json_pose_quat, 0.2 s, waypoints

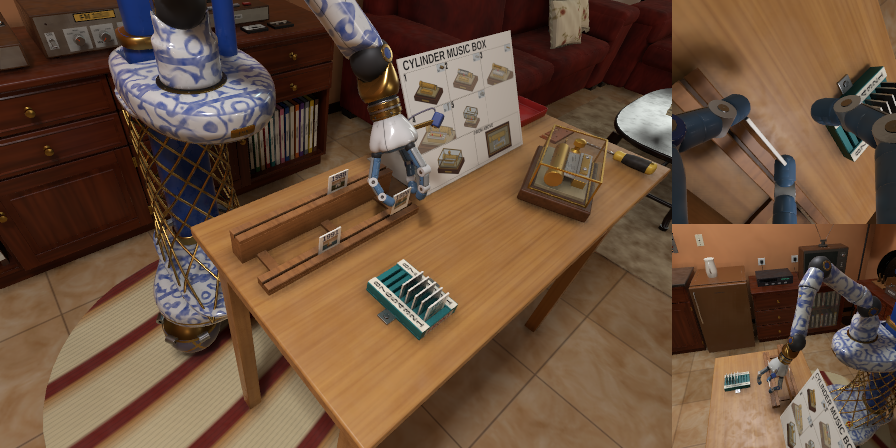R 603 191 93, 55 3 -83, 43 -87 25, 53, tips 0 -36 147, 26 15 146, -31 19 147. Base. Camera 977 -314 555, -56 49 -67, 61 79 7
{"arm": {"position": [0.603, 0.191, 0.093], "rotation": [0.059, 0.923, 0.253, 0.283], "gripper": 0.053, "thumb": [0.000, -0.036, 0.147], "index": [0.026, 0.015, 0.146], "middle": [-0.031, 0.019, 0.147]}, "base": [0.000, 0.000, 0.000]}

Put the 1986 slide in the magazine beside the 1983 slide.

{"arm": {"position": [0.636, 0.162, 0.099], "rotation": [0.048, 0.924, 0.248, 0.287], "gripper": 0.049, "thumb": [0.000, -0.034, 0.146], "middle": [-0.028, 0.016, 0.146]}}
